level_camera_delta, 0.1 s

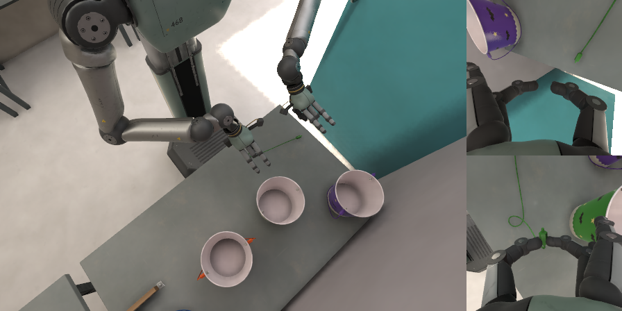R 69 902 349, 47 87 -16, 34 -34 -87, 4, tips 0 -12 129, 23 84 142, 0 10 131, -23 85 142. L 285 885 461, 46 77 -44, -46 63 62, 18, tips 0 19 129, 23 -101 131, 0 -17 131, -23 -100 131. Base. Camera 1029, -1 94 34, 100 1 0

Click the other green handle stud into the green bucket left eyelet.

R503500502500500500496t500518487i500499501m500471476r500498501 L503501502500500500501t500500500i500498498m500500500r500497497 B500500500
